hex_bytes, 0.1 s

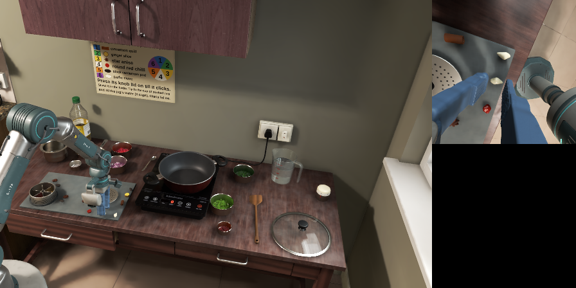R -418 1103 1154, -2 99 -16, -11 -16 -98, 29. Base. Camera 1142, 3 54 84, 100 -5 0

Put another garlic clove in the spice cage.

8047F68308008087F9ACD800800800
